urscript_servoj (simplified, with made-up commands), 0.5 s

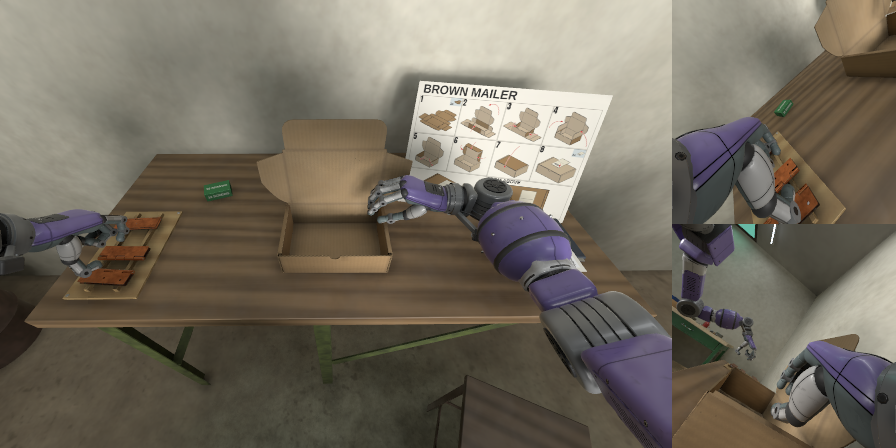R joints 66 25 -26 54 124 -81 -93, 558 -91 904, 6 78 -63, 5 63 78, 21, tips 15 29 124, 21 65 126, 4 64 125, -13 65 121. L joints 29 40 26 101 56 -81 -24, 467 440 884, 6 -1 -100, -97 23 -6, 29, tips 16 -16 107, 16 -78 107, 6 -43 74, -10 -40 66. Torso joints 426. Base. Head 0 48. Camera 167 0 1306, 67 0 -74, 0 -100 0
right: servoj([1.1553, 0.4406, -0.4613, 0.9478, 2.1647, -1.4140, -1.6233])
right: rq_move(200)
right: set_thumb([0.015, 0.029, 0.124])
right: set_index([0.021, 0.065, 0.126])
right: set_middle([0.004, 0.064, 0.125])
right: set_ring([-0.013, 0.065, 0.121])
left: servoj([0.5051, 0.6934, 0.4522, 1.7679, 0.9765, -1.4057, -0.4206])
left: rq_move(177)
left: set_thumb([0.016, -0.016, 0.107])
left: set_index([0.016, -0.078, 0.107])
left: set_middle([0.006, -0.043, 0.074])
left: set_ring([-0.010, -0.040, 0.066])
set_torso([0.426])
set_base([0.000, 0.000, 0.0000])
set_head([-0.0005, 0.8392])

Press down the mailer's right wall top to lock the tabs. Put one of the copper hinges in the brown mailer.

right: servoj([1.1555, 0.4409, -0.4615, 0.9489, 2.1642, -1.4134, -1.6225])
left: servoj([0.4531, 0.6892, 0.5421, 1.7421, 0.9157, -1.3673, -0.3516])
left: set_thumb([0.015, -0.016, 0.107])
left: set_index([0.016, -0.078, 0.108])
left: set_middle([0.006, -0.043, 0.075])
set_base([0.000, 0.000, -0.0002])
set_head([0.0000, 0.8367])
